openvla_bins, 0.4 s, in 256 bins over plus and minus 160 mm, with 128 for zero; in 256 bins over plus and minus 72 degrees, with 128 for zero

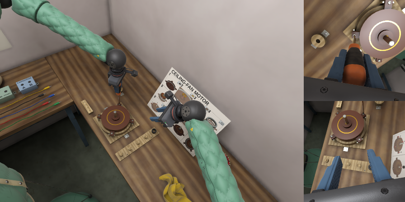R 19 61 811, -63 10 77, 53 -68 51, 46. L -179 -68 964, -11 56 82, -31 77 -56, 29. Base. Camera 1801, 10 -56 -82

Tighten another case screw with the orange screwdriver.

128 128 128 128 128 128 108 128 129 128 119 174 196 44 128 128 128
